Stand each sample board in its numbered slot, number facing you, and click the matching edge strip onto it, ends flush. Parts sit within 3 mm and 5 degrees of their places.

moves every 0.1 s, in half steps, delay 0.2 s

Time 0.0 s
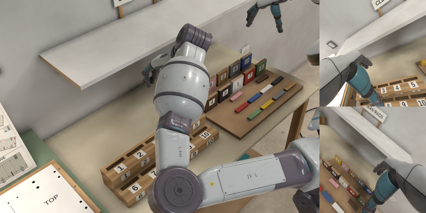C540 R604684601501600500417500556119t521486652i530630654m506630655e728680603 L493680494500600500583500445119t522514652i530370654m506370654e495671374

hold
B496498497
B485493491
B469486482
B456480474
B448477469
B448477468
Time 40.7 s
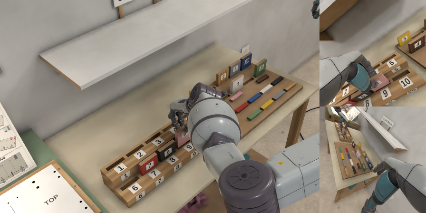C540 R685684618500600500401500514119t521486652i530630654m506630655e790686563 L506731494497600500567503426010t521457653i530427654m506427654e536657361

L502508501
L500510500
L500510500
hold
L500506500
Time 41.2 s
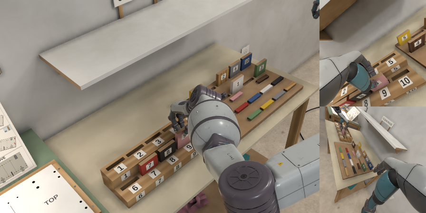C540 R685684618500600500401500514119t521486652i530630654m506630655e790686563 L506733495497600501567503426010t521457653i530427654m506427654e536657361

hold
hold
L498494499
L499484497
L498480499
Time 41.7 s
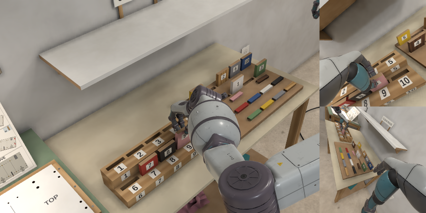C540 R685684618500600500401500514119t521486652i530630654m506630655e790686563 L506733495497600500567503426010t521457653i530427654m506427654e536658362

L500484500
hold
L500500500
hold
L500502500
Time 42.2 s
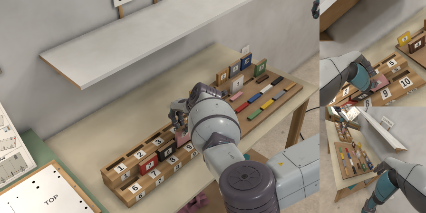C540 R685684618500600500401500514119t521486652i530630654m506630655e790686563 L506730495497600501567503426010t521457653i530427654m506427654e536657361

hold
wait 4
L498502499503500495500
L498504499506500490500
L498506499505500491500
L498506499
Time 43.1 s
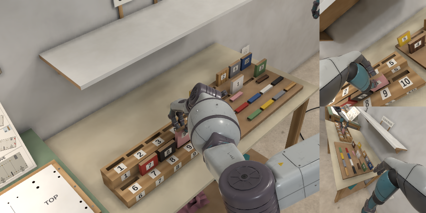C540 R685684618500600500401500514119t521486652i530630654m506630655e790686563 L506731495499600502567502426010t521457653i530427654m506427654e536657360

L500506500
L500508500
L500510500
L500510500
L500506500
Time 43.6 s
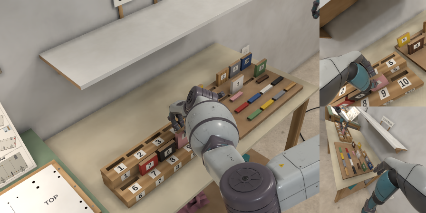C540 R685684618500600500401500514119t521486652i530630654m506630655e790686563 L506733495502600503567501426010t521457653i530427654m506427654e536658360

hold
hold
L500508500
L500516500
L500520500
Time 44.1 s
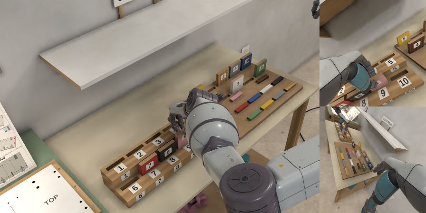C540 R685684618500600500401500514119t521486652i530630654m506630655e790686563 L506735495502600503567501426010t521457653i530427654m506427654e536658360

L500516500
L500512500
L500506500t502488497i500508498m500504499
Lt501496499i500503499m500501500
Lt500501500i500499500m500500499
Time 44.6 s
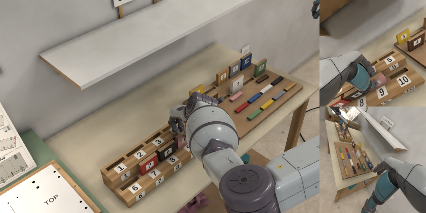C540 R685684618500600500401500514119t521486652i530630654m506630655e790686563 L506738495502600503567501426010t521457653i530427655m506427654e536660361

Lm500500499
Li500499500m500499500
Lt500500499m500499500
Lt500503500i500497500m500496500
Lt500503500
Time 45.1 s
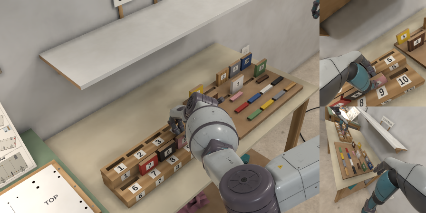C540 R685684618500600500401500514119t521486652i530630654m506630655e790686563 L506738495502600503567501426014t521459653i530425655m506425654e536660361

Lm500498500
hold
Li500499500
hold
L500496500
L500482500e497486501
L501468503
L506466510
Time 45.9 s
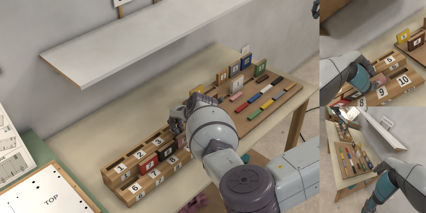C540 R685684618500600500401500514119t521486652i530630654m506630655e790686563 L506738495502600503567501426020t521462653i530422655m506422654e536659361

L515476523
L526482546
L540488570t500502500i500498500m500498500
L554492597e477522586
L565496615e476524607
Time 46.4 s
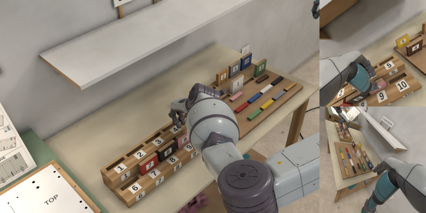C540 R685684618500600500401500514119t521486652i530630654m506630655e791686563 L510731501502600504567502426020t521462653i530422655m506422654e534659367

L570498625e479528622
L574498627m500499500e485530628
L575500625499500502500e492528635
L574498627e500524637
L574498627498502503500e508520640
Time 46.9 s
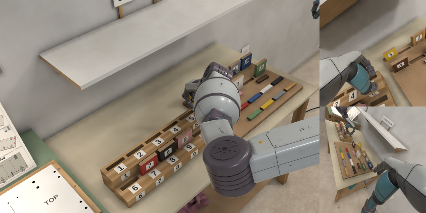C540 R685684618500600500401500514119t521486652i530630654m506630655e791686563 L527730531502600503567501426024t521464653i530420655m506420654e530666398

L574498627e514518641
L572494626499500502500e521512640
L572494626497500501500e531510639
L574490627e540506637
L574492627499500502500e548502635
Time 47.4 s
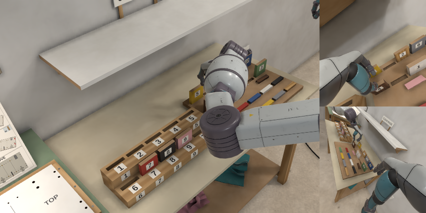C540 R685684618500600500401500514119t521486652i530630654m506630655e790686563 L545730563501600501567500426024t521464653i530420655m506419654e534670434

L573494624e554500632
L572490626501500503500e561496629
L573492624e570496625
L569494620e575494616
L559498605e574494599
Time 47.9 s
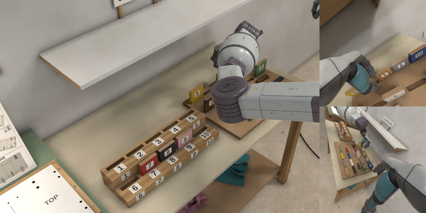C540 R685684618500600500401500514119t521486652i530630654m506630655e791686563 L564728595501600499567499426024t521464653i530420655m506419654e549669468

L549506587e564498580
L533516559e547504554
L518524536
L504528514
L499530502
